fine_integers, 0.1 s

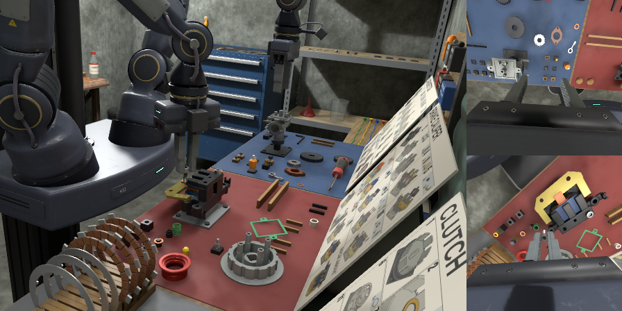R 341 -101 129, 0 0 -100, 53 85 0, 12. L 380 332 224, 0 0 -100, 0 -100 0, 60. Base. Camera 687 -714 411, -36 87 -34, 91 40 8
34147,-10129,12921,8619,30183,-15,1154,37979,33182,22370,31390,66,42,5990,0,0,0

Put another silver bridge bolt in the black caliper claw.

35120,-8721,13070,1336,31369,-14,650,37980,33166,22372,31400,66,40,5990,10,4,0
